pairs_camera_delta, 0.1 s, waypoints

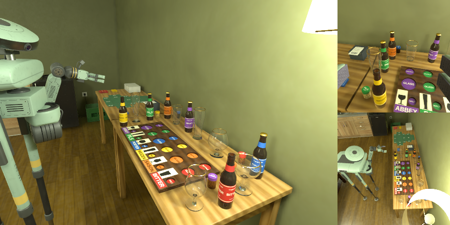R -439 -223 1249, 76 7 64, 61 27 -75, 120. Base. Camera 602, 2 -95 -33

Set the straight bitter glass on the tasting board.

position x=+1 y=+0 z=+0 rotation rx=+0.0 ry=+0.2 rz=+0.0 grip=+1 | base forward=+7 left=+2 turn_left=+0.0
